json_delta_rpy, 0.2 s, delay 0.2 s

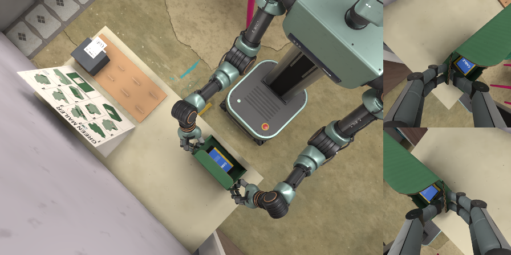R 606 -79 1004, 22 42 -88, 69 -70 -17, 0, tips 0 -8 145, 12 7 146, -12 8 147. L 606 161 1003, 21 -42 -88, -69 -71 17, 0, tips 0 8 145, 12 -7 146, -12 -8 146. Base. Camera 677 -25 2337, -9 -9 -99, -72 70 0

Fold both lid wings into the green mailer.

{"right": {"position": {"x": -6.5, "y": 6.8, "z": 2.2}, "rotation": {"roll": 7.7, "pitch": 2.7, "yaw": -9.7}, "grip": 0.03, "thumb": {"thumb_x": 0.0, "thumb_y": -4.3, "thumb_z": 0.4}, "index": {"index_x": 0.0, "index_y": 3.4, "index_z": 0.5}, "middle": {"middle_x": 0.0, "middle_y": 4.9, "middle_z": 1.0}}, "left": {"position": {"x": -5.2, "y": -6.8, "z": -0.9}, "rotation": {"roll": -2.8, "pitch": -0.1, "yaw": 11.7}, "thumb": {"thumb_x": 0.0, "thumb_y": 2.4, "thumb_z": 1.5}, "index": {"index_x": 0.0, "index_y": -1.1, "index_z": 0.1}, "middle": {"middle_x": 0.0, "middle_y": -1.9, "middle_z": 1.0}}}
